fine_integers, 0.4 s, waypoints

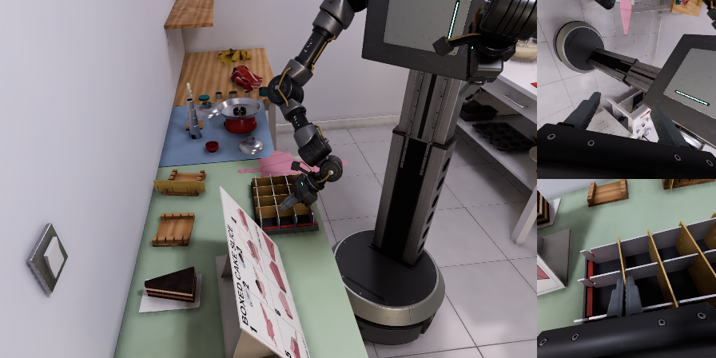R 484 -208 47, 55 -49 -67, -67 -74 0, 2. L 376 202 567, -61 -35 -71, -61 -35 70, 80. Base. Camera 1207 404 851, -59 -55 -59, -67 74 -3
48375,-20830,4662,24636,-9461,10894,168,37619,20220,56706,20934,-12104,-4999,8005,0,0,0

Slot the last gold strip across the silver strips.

48307,-20819,4698,24626,-9464,10882,1369,37615,20163,56718,20931,-12109,-4999,8005,17,-2,-5
